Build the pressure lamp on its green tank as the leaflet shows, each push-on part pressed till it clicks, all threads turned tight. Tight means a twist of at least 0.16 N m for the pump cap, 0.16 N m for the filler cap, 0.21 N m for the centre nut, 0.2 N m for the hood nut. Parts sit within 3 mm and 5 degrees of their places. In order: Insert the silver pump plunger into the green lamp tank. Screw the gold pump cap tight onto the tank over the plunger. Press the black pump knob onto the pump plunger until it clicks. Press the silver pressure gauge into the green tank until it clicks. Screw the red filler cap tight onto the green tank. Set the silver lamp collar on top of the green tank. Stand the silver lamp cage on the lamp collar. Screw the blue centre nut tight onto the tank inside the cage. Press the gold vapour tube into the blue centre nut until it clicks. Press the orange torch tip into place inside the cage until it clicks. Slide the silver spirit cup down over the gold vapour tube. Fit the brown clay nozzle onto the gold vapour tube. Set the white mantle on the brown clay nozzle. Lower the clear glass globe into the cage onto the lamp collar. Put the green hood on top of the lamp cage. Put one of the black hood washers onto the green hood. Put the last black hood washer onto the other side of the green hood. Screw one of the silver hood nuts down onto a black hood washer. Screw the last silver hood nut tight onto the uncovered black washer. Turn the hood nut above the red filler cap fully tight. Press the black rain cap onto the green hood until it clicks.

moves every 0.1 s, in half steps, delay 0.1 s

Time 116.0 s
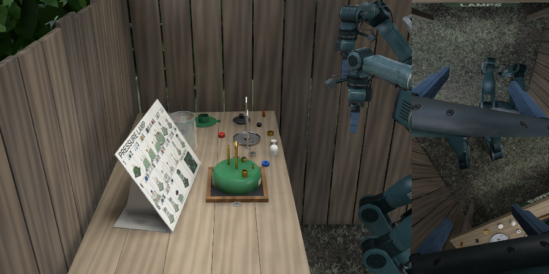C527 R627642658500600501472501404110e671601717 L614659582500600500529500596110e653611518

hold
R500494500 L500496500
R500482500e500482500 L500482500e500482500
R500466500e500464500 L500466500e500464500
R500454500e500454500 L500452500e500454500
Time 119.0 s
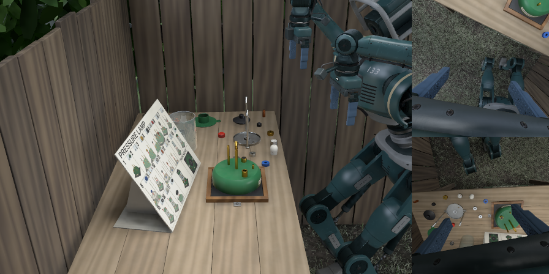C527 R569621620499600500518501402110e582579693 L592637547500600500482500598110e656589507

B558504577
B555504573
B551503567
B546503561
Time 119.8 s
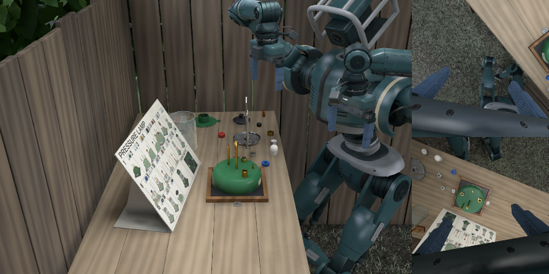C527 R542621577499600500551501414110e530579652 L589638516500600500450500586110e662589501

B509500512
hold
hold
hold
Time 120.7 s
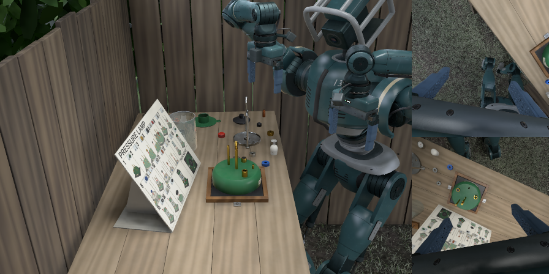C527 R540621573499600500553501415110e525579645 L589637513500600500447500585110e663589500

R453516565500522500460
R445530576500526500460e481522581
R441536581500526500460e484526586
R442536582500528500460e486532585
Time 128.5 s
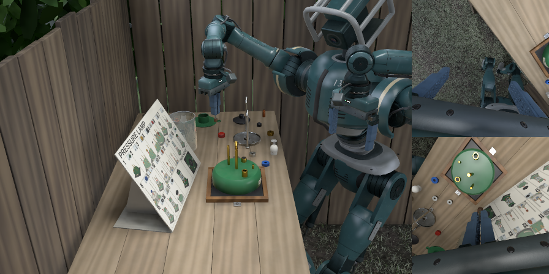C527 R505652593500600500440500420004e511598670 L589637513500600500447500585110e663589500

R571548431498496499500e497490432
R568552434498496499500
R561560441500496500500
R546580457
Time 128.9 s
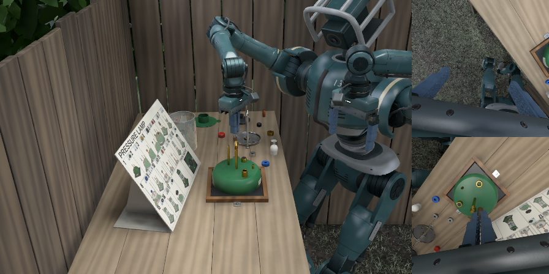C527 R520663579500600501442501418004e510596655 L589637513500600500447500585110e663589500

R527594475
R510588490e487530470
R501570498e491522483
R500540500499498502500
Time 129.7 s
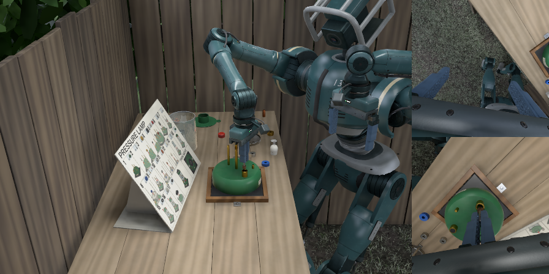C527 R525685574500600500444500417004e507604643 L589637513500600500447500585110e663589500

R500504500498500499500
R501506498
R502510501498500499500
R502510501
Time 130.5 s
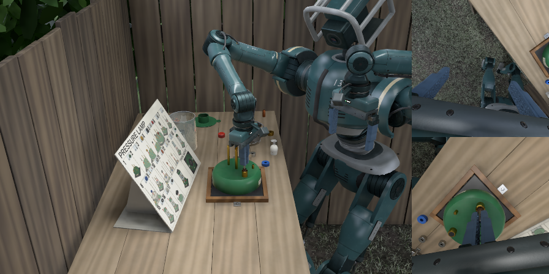C527 R525689574501600499444500417004e506606643 L589637513500600500447500585110e663589500

R500510500
R500510500
R500510500
R500510500
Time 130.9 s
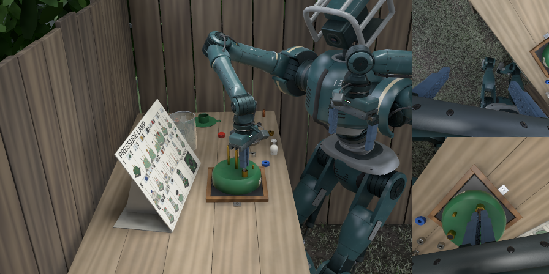C527 R526691574501600499444500417004e506606642 L589637513500600500447500585110e663589500

R500512500
R500510500
R498506499
hold
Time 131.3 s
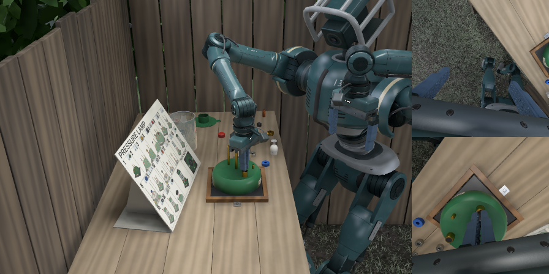C527 R525693574501600499444500417004e506608642 L589637513500600500447500585110e663589500

hold
hold
R500502500500500500511
hold
hold
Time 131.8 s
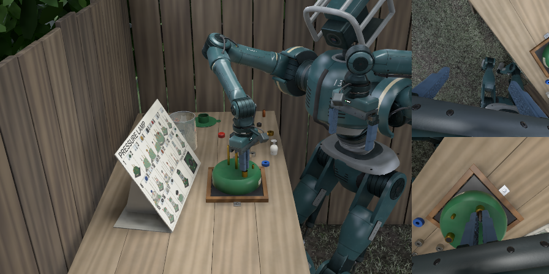C527 R525693574501600499444500417013e506608641 L589637513500600500447500585110e663589500

hold
hold
hold
R500470500
R500438500
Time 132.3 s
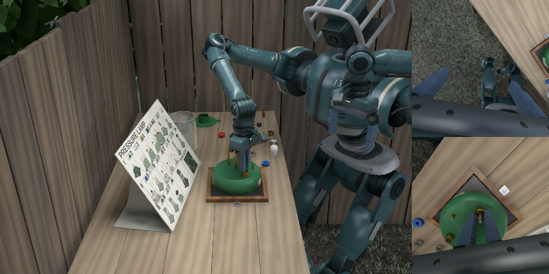C527 R525691574501600499444500417015e506607642 L589637513500600500447500585110e663589500

R500414500
R498406503e517458523
R487414523e516462542
R476430545
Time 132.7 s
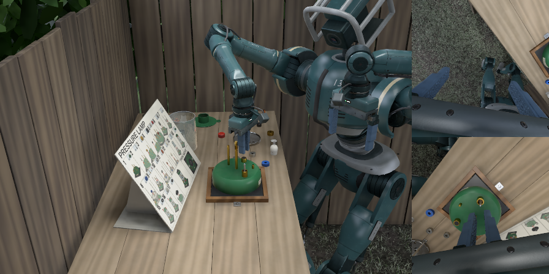C527 R525674575501600499444500417015e508601646 L589637513500600500447500585110e663589500

R473456555
R476480552
R483494532
hold
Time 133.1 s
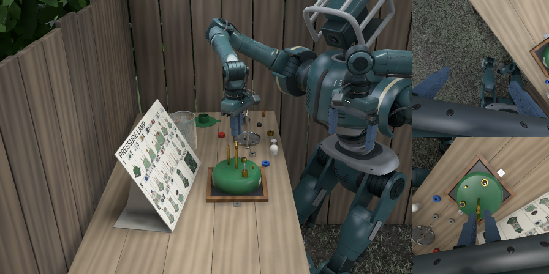C527 R519666586501600499443500418015e509598659 L589637513500600500447500585110e663589500

hold
hold
B499500499
B498502493
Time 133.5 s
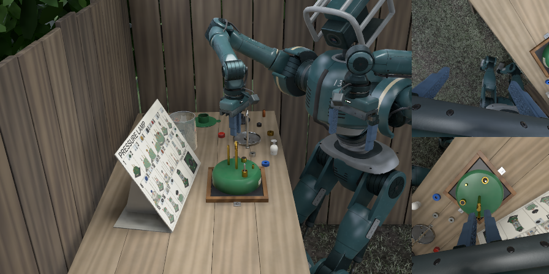C527 R519666586501600499443500418015e509599661 L589637513500600500447500585110e663589500

B496506481
B492511467
B489516455
B487519445
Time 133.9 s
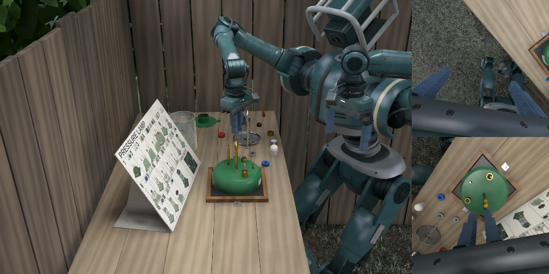C527 R521666592501600499438500422015e515599665 L586637514500600500453500588110e660589497

B486522436
B484524430
B483525427
B483525426
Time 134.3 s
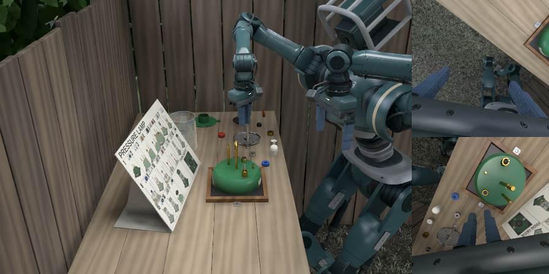C527 R529666606501600499424500435015e536599679 L578637517500600500471500596110e647589487

B484525426
B485524430
B486522436
B487519446
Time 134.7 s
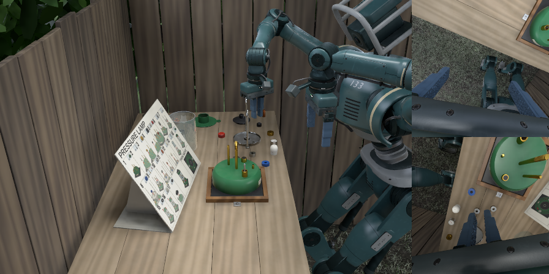C527 R541666620500600499411500453015e564599689 L569637523500600500493500600110e630589478

B490515457
B493510468
B496506482
R499500502
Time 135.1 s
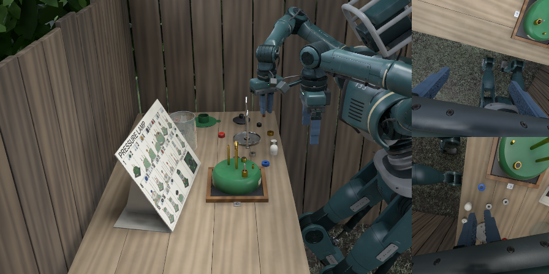C527 R549666626500600499407500464015e583599693 L565637526500600500505500600110e619589474

hold
hold
hold
hold
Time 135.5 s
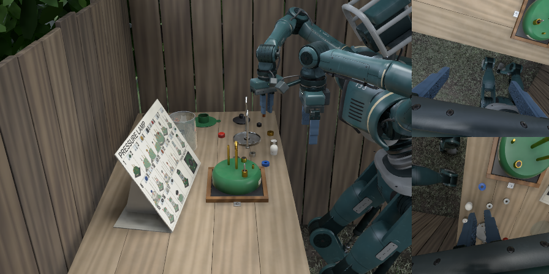C527 R549666626500600499406500465015e584599693 L565637526500600500505500600110e618589473

hold
R505506519500492500500
R510516540500484500534
R513534563500476500500
R516550575500470500500
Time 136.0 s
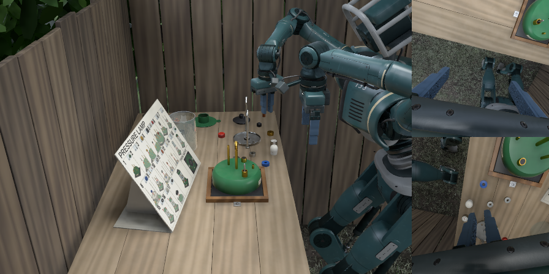C527 R550667630500600499409500459020e586601696 L565637526500600500505500600110e618589473

R519556580500466500500e545542560
R521558581502466501500
R519556580502466501500
R518558582500466500500
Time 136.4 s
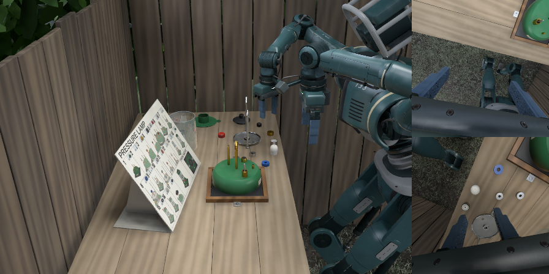C527 R554679647500600499421499439049e595610709 L565637526500600500505500600110e618589473

R516558581500468500500
R518558579502468501500
R519558580503466500500
R518556582502466501500e562558527
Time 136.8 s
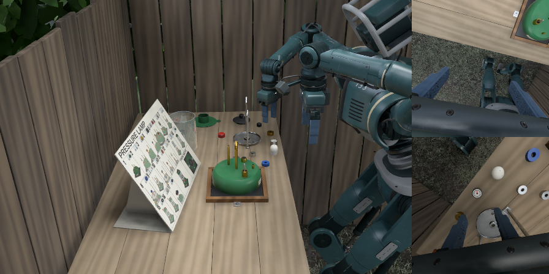C527 R558693667500600500441499419049e611624721 L565637526500600500505500600110e618589473

R518556579502468501500e565554524
R517554571502472501500
R510550546500480500500
R504544521
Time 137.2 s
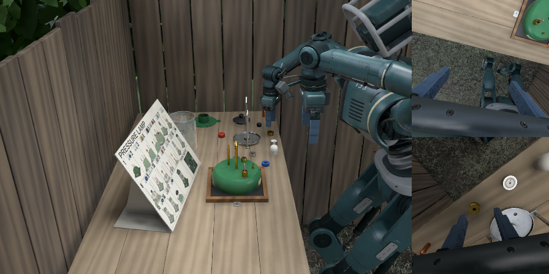C527 R561703681499600500458500409049e621632725 L565637526500600500505500600110e618589473

R501528506
hold
R500500500502500501500
hold
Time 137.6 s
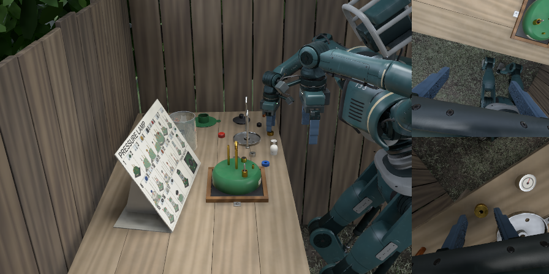C527 R562710684500600500462500407049e622633725 L565637526500600500505500600110e618589473

hold
R498518499
R497534498500500500487
R498534499
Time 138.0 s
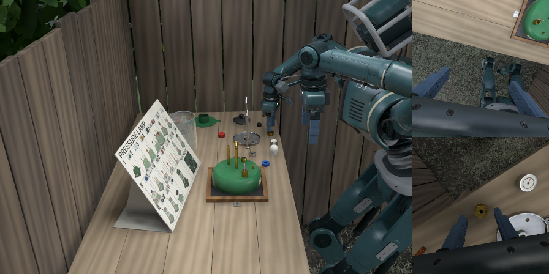C527 R562711684499600501462500407049e621633725 L565637526500600500505500600110e618589473

R500524500
R500514500
hold
hold
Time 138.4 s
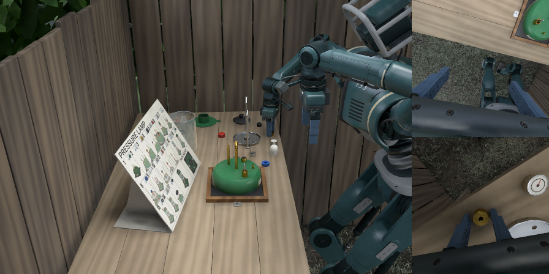C527 R561717684499600500462500407036e619634724 L565637526500600500505500600110e618589473

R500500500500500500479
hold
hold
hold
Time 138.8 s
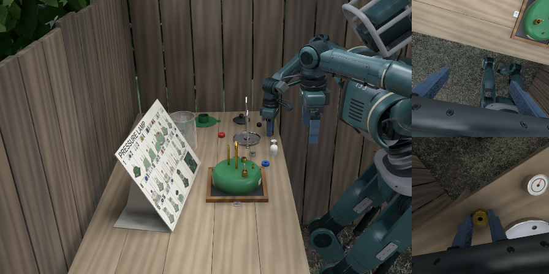C527 R561717684499600500462500407027e619634724 L565637526500600500505500600110e618589473

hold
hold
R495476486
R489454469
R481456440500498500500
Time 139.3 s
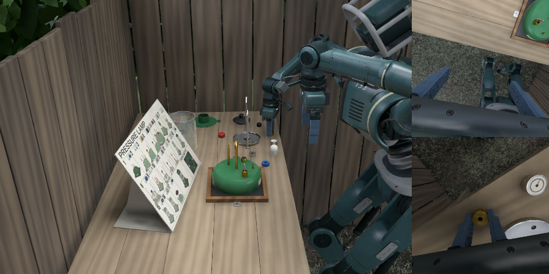C527 R561715683499600500462500407027e619634724 L565637526500600500505500600110e618589473

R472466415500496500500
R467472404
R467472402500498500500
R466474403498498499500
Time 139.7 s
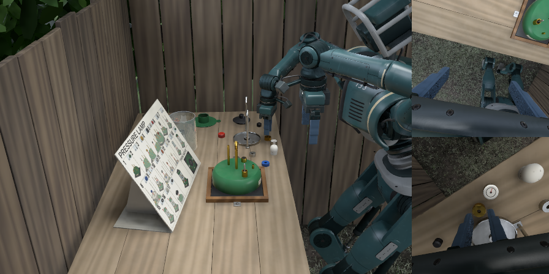C527 R556707666499600501464500407025e605630719 L565637526500600500505500600110e618589473

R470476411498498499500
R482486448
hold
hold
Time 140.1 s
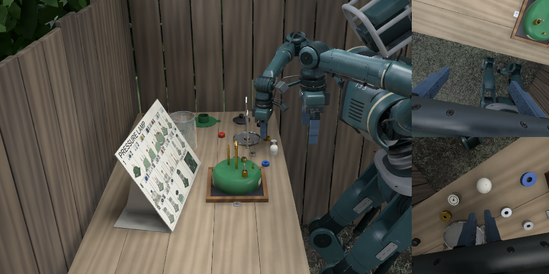C527 R550702649500600501465501406015e590626710 L565638526500600500505500600110e618589473

R505498516500498500500
R510496533500496500534
R516504555500496500500
R520516573500494500500
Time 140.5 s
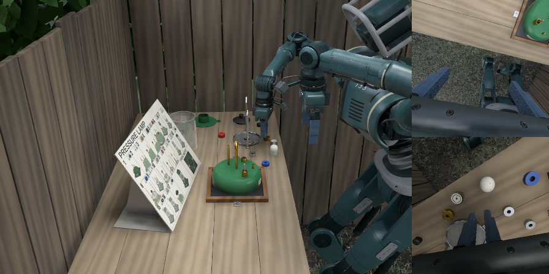C527 R551701652500600500466500406018e593627712 L565637526500600500505500600110e618589473

R522524577500492500500
R520526573500492500500
R514528554
R509526532500498500500
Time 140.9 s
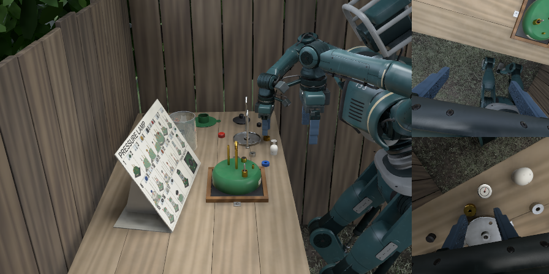C527 R555706668500600500471500404049e606631720 L565637526500600500505500600110e618589473

R503516512
R502506504
hold
hold
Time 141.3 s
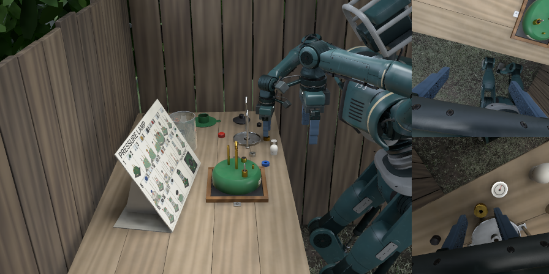C527 R556709672500600500472500404049e609632721 L565637526500600500505500600110e618589473

R498518499500500500487
R500536497
R500536497
R500524500e492500497
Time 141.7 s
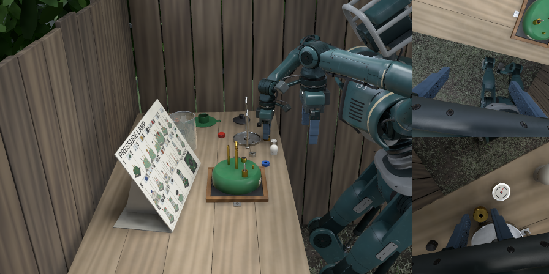C527 R556714672500600500472500404036e608633721 L565637526500600500505500600110e618589473

R500512500500500503500
hold
R500500500500500500500
R500500503500500500479
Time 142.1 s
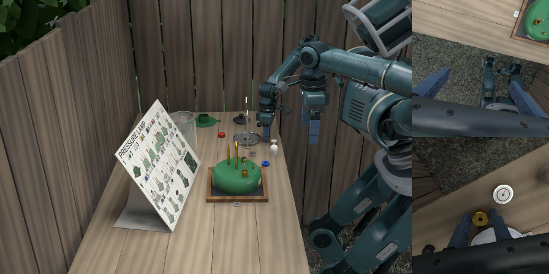C527 R556717672499600500472500404036e607634721 L565637526500600500505500600110e618589473

R500500500500500500500
R500500500
hold
hold
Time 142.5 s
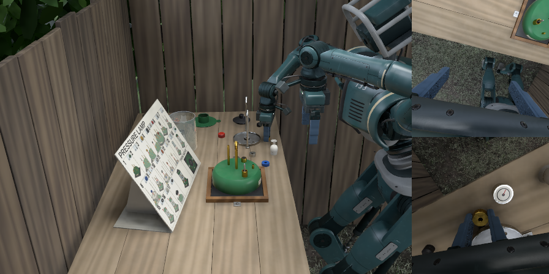C527 R556717672499600500472500404027e607634721 L565637526500600500505500600110e618589473

hold
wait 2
R500470500
R500436497
R497414490
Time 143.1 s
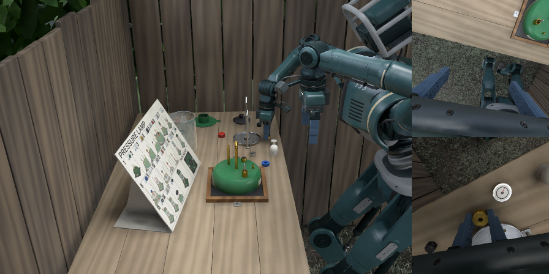C527 R556712672499600500472500404026e608633721 L565637526500600500505500600110e618589473

R493410477
R483428449e460468480
R475454421e431466468
R470472407e414470452
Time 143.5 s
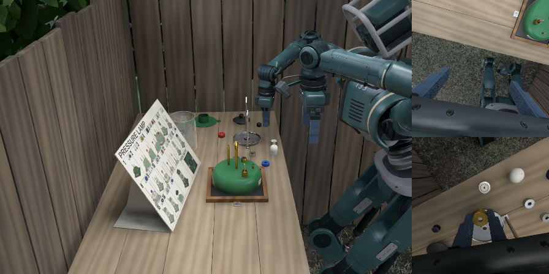C527 R554696664499600500472500404026e607628720 L565637526500600500505500600110e618589473

R468482403e413474443
R467486402
R467484402
R468484403
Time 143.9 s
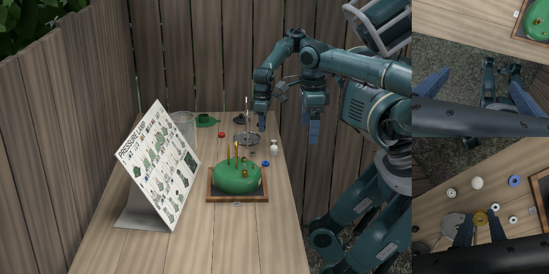C527 R547692643499600501472500404026e588622708 L565637526500600500505500600110e618589473

R468484403
R467486402e439484418
R467486402
R467484402
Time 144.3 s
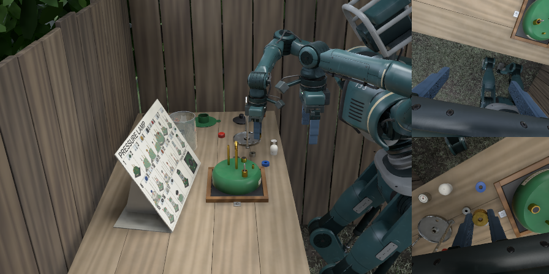C527 R541688622500600500472500404026e573619691 L565637526500600500505500600110e618589473

R468484403
R467484404
R468484403
R468484400
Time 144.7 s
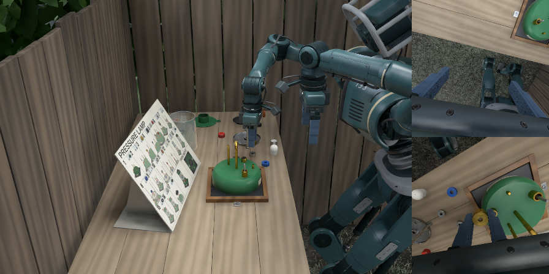C527 R534685600500600500472500404026e564618672 L565637526500600500505500600110e618589473

R467484404e484498399
R469486409
R473488417
R481506443
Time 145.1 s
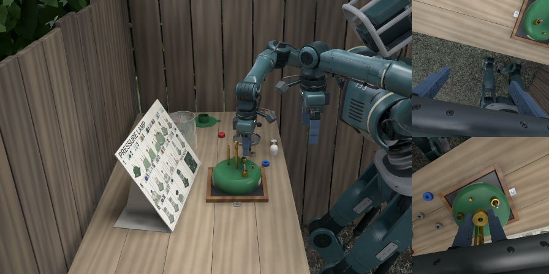C527 R527682577500600500472500404026e560619645 L565637526500600500505500600110e618589473

R491524473
R495522494
hold
hold
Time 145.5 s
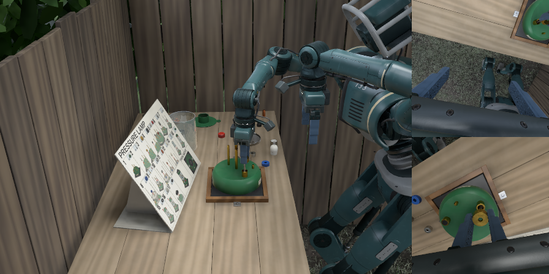C527 R526685574499600500472500404026e560622641 L565637526500600500505500600110e618589473

hold
R500502500
R501504498
R501508498500500497500
R500510500
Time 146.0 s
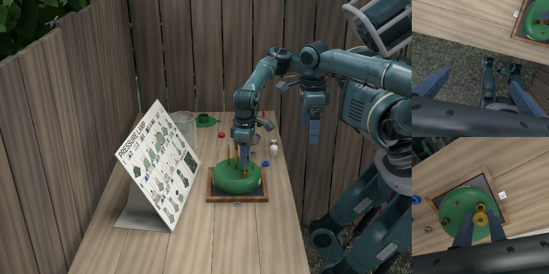C527 R526686574499600500472500404026e560622641 L565637526500600500505500600110e618589473

R500512500
R500510500
R500510500
R500510500
